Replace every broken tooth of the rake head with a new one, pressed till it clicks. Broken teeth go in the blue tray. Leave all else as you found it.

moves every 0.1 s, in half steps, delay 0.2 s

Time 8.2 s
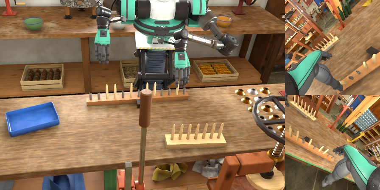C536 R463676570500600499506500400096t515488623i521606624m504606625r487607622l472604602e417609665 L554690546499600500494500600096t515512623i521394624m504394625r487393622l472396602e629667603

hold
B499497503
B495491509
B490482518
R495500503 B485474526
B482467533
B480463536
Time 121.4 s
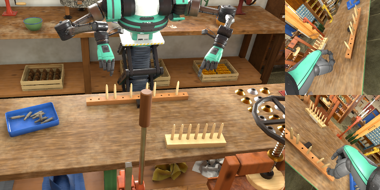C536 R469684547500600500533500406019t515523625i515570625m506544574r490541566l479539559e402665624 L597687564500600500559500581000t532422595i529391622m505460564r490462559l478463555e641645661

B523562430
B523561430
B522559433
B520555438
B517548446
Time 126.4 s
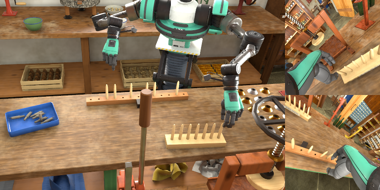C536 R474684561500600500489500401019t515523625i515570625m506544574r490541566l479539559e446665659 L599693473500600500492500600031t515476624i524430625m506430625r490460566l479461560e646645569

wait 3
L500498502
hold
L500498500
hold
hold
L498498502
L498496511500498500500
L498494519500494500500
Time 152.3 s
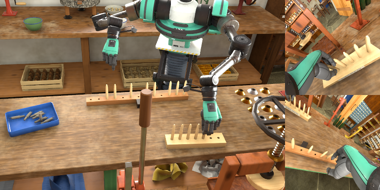C536 R474684561500600500489500401019t515523625i515570625m506544574r490541566l479539559e446665659 L581709474500600500490500599007t516464624i522442623m504442622r490460566l479461560e631651566

Lt499490497
hold
Lt499490497
L500496502
L500482500
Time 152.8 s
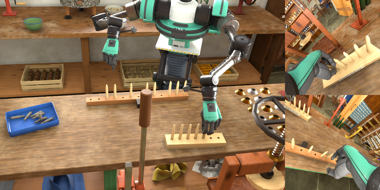C536 R474684561500600500489500401019t515523625i515570625m506544574r490541566l479539559e446665659 L581709474500600500490500599004t516462624i522443622m504443621r490460566l479461560e631651566

L500462502
L499446513
L496440529
L487460556500502500500
L473484579500508500500e549488510
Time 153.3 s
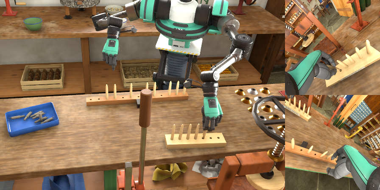C536 R474684561500600500489500401019t515523625i515570625m506544574r490541566l479539559e446665659 L580702475500600500490500600004t516461624i522443622m503442621r490460566l479461560e633649566

L457498588502516500500
L445498589504524499500
L439498588504528499500
L437500589504528501500
L437500589504528501500
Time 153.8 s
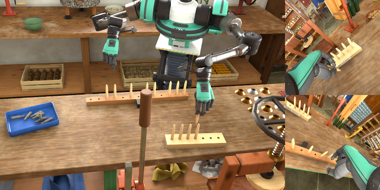C536 R474684561500600500489500401019t515523625i515570625m506544574r490541566l479539559e446666659 L572697495501600500501500600004t516461624i522443622m503442621r490460566l479461560e644646568

L437500589504528501500e496498499
L437498589504528499500e491494498
L437498589504528499500e485498495
L437500589504528499500e482500493
L438500586504528501500e478502492
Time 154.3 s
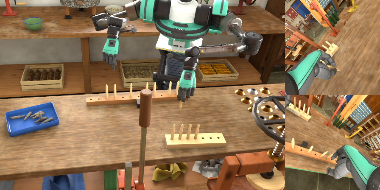C536 R474684561500600500489500401019t515523625i515570625m506544574r490541566l479539559e446665659 L556697519501600502526498597004t516461624i522443622m503442621r490460566l479461560e644646568

L446498583502526502500e478502494
L455498579502522502500e479502496
L466500574502512500500e481502496
L477506568e481504496
L486514550
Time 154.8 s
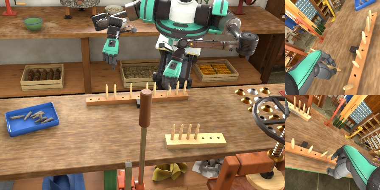C536 R474684561500600500489500401019t515523625i515570625m506544574r490541566l479539559e446665659 L541697542502600504548496588004t516461624i522443622m503442621r490460566l479461560e639646567

L492520530
L497520515
L499514504
L500508500
hold
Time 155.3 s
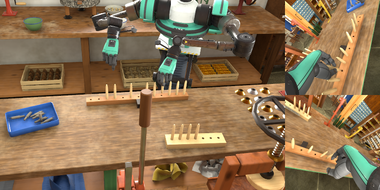C536 R474684561500600500489500401019t515523625i515570625m506544574r490541566l479539559e446665659 L538700553502600504549495587004t516461624i522443622m503442621r490460566l479461560e635648566

hold
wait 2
L500500502
L499502504
L499506504
L498508502
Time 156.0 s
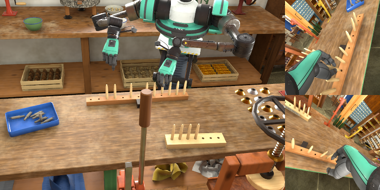C536 R474684561500600500489500401019t515523625i515570625m506544574r490541566l479539559e446665659 L538702553502600505549495587004t516461624i522443622m503442621r490460566l479461560e635649566

L500510500
L502510498
L502510498
L502510500500502502500
L502512500
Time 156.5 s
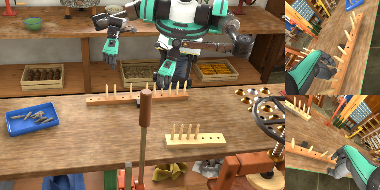C536 R474684561500600500489500401019t515523625i515570625m506544574r490541566l479539559e446665659 L538704554502600505549495587004t516461624i522443622m503442621r490460566l479461560e635650566

L502512500500500502500
L500512500
L500510502
L500508502
hold
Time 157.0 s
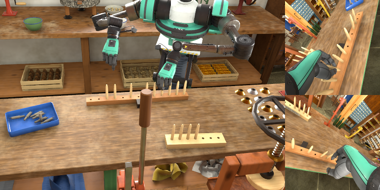C536 R474684561500600500489500401019t515523625i515570625m506544574r490541566l479539559e446665659 L538707553501600505550495587004t516461624i522443622m503442621r490460566l479461560e636652567

hold
hold
Lt500495498i500502499m500503498
Lt500499500i500501500m500501500
Lt500501500i500499500m500499500
Lt500502500i500498500m500498500
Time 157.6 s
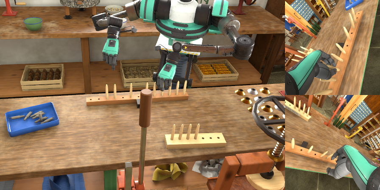C536 R474684561500600500489500401019t515523625i515570625m506544574r490541566l479539559e446665659 L538708554501600505550495587004t516461624i522443622m503442621r490460566l479461560e636653567

Lt500502500i500497500m500497500
Lt500503500i500497500m500497500
L500500500t500511500i500491501m500491502
Lt500511500i501491502m502491503
Li501493502m502493503
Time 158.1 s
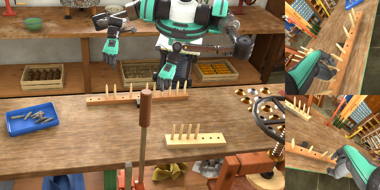C536 R474684561500600500489500401019t515523625i515570625m506544574r490541566l479539559e446665659 L538708554501600505550495587010t516465624i522440623m503439621r490460566l479461560e636653567

Lm502498502
Li501499501
Lt500501500m501500501
L500488500
L500466500
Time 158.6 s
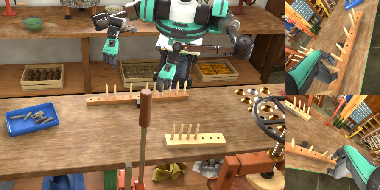C536 R474684561500600500489500401019t515523625i515570625m506544574r490541566l479539559e446665659 L538708554501600505550495587030t515475624i524430625m506430625r490460566l479461560e636653567

L500442500e503468495
L500420500e503458495
L500414500e501460496
L500428500e500468498
L500456502
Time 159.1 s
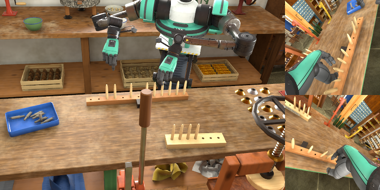C536 R474684561500600500489500401019t515523625i515570625m506544574r490541566l479539559e446665659 L538695554501600505550496586030t515476624i524431625m506430625r490460566l479461560e636647566

L500478500
hold
hold
hold
R500496500 L500498500
R500484502e502492500 L500486502e501510504
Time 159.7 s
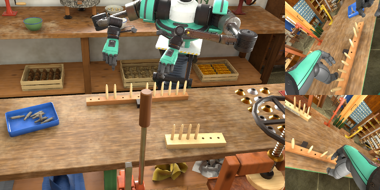C536 R474684561500600500489500401019t515523625i515570625m506544574r490541566l479539559e446665659 L538687554501600505550495586030t515476624i524431625m506430625r490460566l479461560e636642566

R500470502e504480501 L500472502e498512509
R500458502498500500500e507468503 L500458502498500500500e497500515
R502450502e508462500 L500450502e497490515
R500442502e507458496 L500442502e495484515
R500450500e507460496 L500450500e497480515
